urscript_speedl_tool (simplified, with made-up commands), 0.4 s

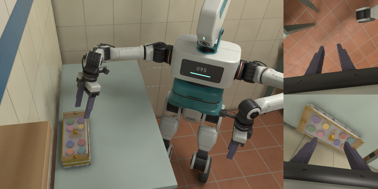R -232 836 868, -24 95 -18, 59 0 -81, 80. L 430 901 705, 0 100 0, 35 0 94, 38. Base. Camera 1014, 3 64 76, 100 -5 0

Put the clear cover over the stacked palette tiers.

right: speedl(in_tool([0.002, 0.000, -0.002, 0.00, 0.00, 0.00]), a=5)
right: rq_move(95)
left: speedl(in_tool([0.000, 0.000, 0.000, 0.00, 0.00, 0.00]), a=5)
left: rq_move(179)
set_base([0.000, 0.000, 0.000])
